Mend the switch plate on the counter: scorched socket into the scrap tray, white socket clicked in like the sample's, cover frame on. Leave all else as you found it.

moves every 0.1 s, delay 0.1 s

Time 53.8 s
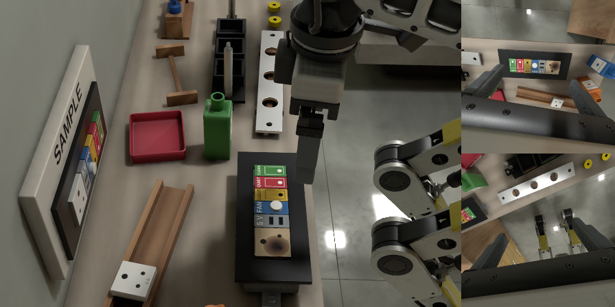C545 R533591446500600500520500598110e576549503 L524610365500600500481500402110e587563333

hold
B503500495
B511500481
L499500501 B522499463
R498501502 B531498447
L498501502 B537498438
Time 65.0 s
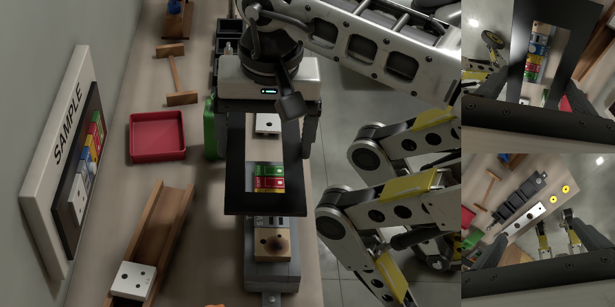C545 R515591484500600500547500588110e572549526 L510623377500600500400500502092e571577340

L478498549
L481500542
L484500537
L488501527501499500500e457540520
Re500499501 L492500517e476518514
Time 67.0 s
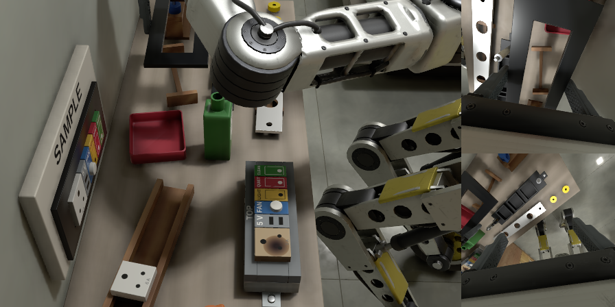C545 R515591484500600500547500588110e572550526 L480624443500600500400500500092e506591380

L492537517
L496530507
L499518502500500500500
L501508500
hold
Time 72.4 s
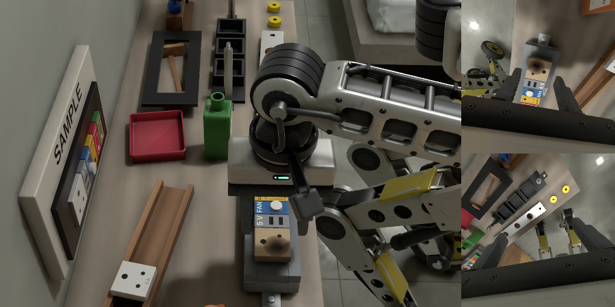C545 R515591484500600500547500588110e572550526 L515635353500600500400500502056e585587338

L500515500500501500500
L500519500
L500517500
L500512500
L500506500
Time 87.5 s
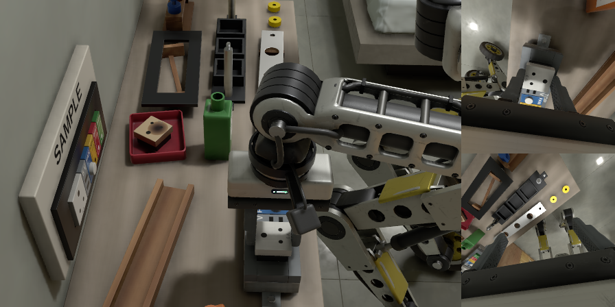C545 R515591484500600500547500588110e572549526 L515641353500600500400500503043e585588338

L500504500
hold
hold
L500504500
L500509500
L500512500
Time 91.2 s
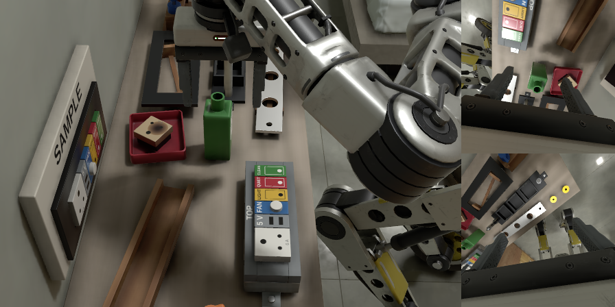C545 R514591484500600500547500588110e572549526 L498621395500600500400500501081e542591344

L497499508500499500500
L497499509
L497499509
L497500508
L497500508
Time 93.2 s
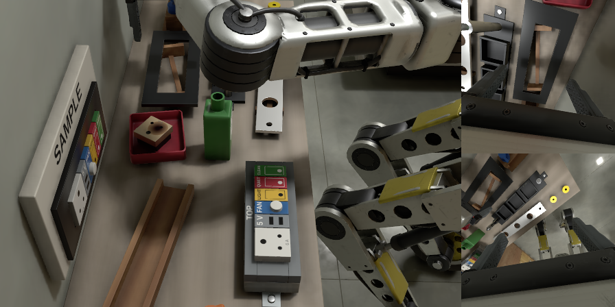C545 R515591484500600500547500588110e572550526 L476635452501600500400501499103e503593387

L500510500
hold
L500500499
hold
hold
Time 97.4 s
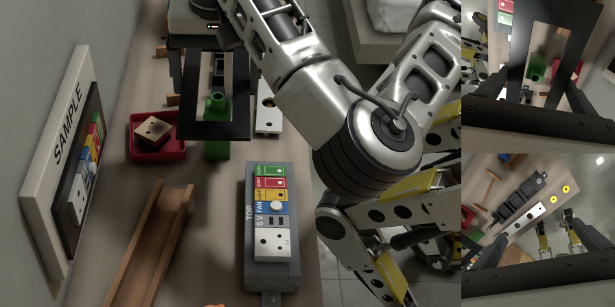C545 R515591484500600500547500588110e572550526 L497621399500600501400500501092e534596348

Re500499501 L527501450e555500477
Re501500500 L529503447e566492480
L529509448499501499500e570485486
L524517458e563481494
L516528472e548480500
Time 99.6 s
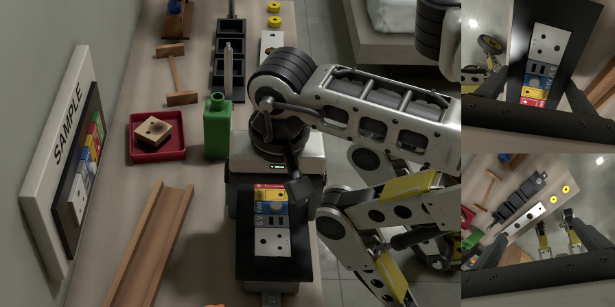C545 R514591484500600500547500588110e572550526 L515645367500600500400500502092e581589338

L500509500
L500510500
L500511500
L500514500
L500515500
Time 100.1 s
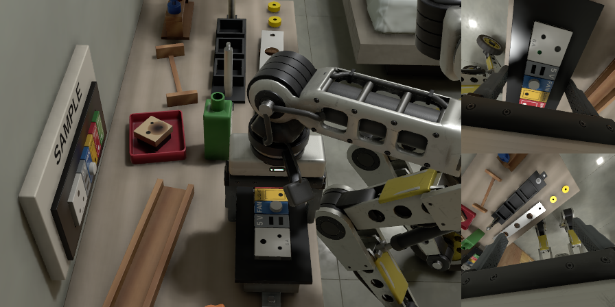C545 R515591484500600500547500588110e572550526 L515647367500600500400500502092e580589338

L500512500
L500509500
L500508500
hold
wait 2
L500503500e501504499
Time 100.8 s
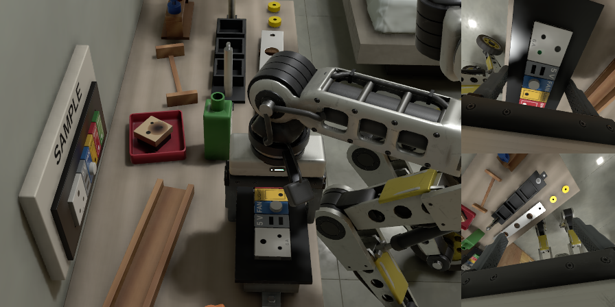C545 R515591484500600500547500588110e572550526 L515647367500600500400500502092e581589338

L500500500500500499515
L500499500
hold
hold
L500499500
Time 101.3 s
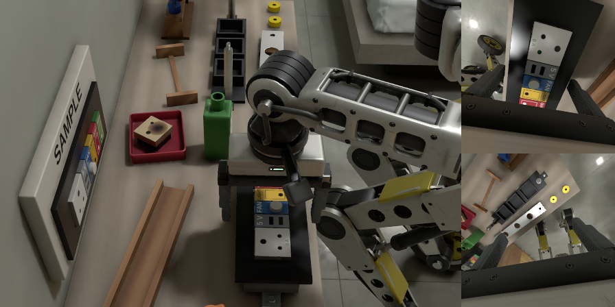C545 R515591484500600500547500588110e572549526 L515646367500600500400500502107e580590337

L500493500
L501485500
L504472500
L509461500
L519458499
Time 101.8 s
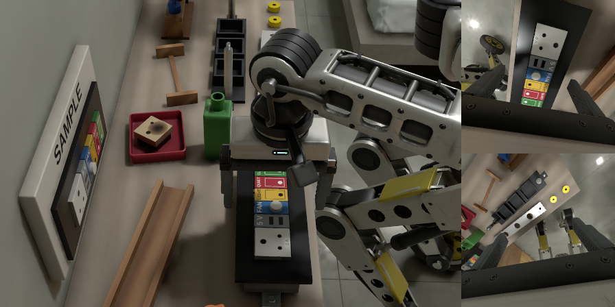C545 R514591484500600500547500588110e572549526 L516637367500600500400500502107e581589338

L526463499e524489505
L523474499e522490505
L515485500e513493504
L507493500
hold
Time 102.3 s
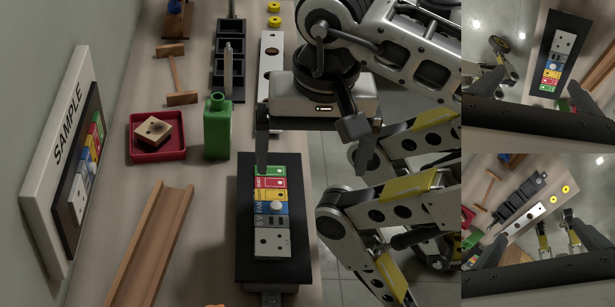C545 R515591484500600500547500588110e572550526 L526623367500600500400500502107e590586340

hold
hold
hold
hold
hold
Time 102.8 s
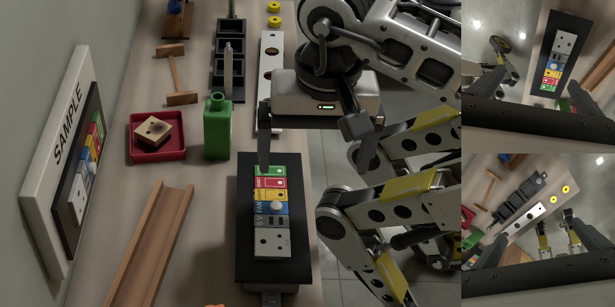C545 R515591484500600500547500588110e572550526 L526623367500600500400500502107e590585340

hold
hold
hold
hold
hold
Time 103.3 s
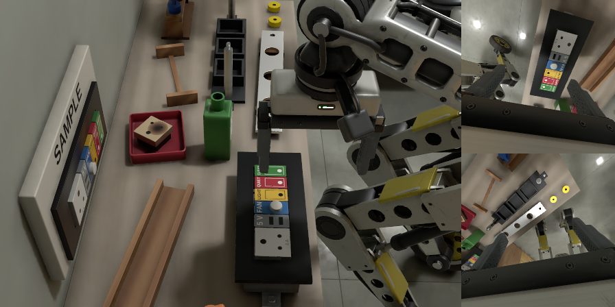C545 R515591484500600500547500588110e572550526 L526623367500600500400500502107e590585340

done
